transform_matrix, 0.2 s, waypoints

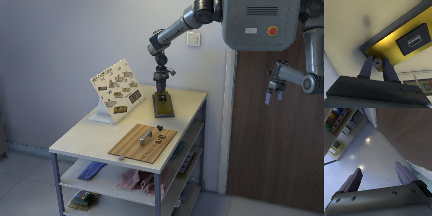R 235 -176 107, 9 7 -99, 63 -78 1, 94. L 463 488 54, -1 0 -100, -81 59 1, 32. Base. Camera -1853 307 1040, 90 7 -43, 7 -100 -1
right matrix: 0.770 0.631 0.094 0.235 0.627 -0.776 0.066 -0.176 0.115 0.008 -0.993 0.107; gripper: 0.094
left matrix: -0.593 -0.805 -0.006 0.463 -0.805 0.593 0.004 0.488 0.000 0.008 -1.000 0.054; gripper: 0.032
base: 0.000 0.000 0.000

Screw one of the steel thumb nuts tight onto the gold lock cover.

right matrix: 0.770 0.630 0.094 0.235 0.627 -0.776 0.066 -0.175 0.115 0.008 -0.993 0.107
left matrix: -0.599 -0.801 -0.005 0.464 -0.801 0.599 0.004 0.487 0.000 0.007 -1.000 0.054; gripper: 0.022
base: 0.000 -0.001 0.000
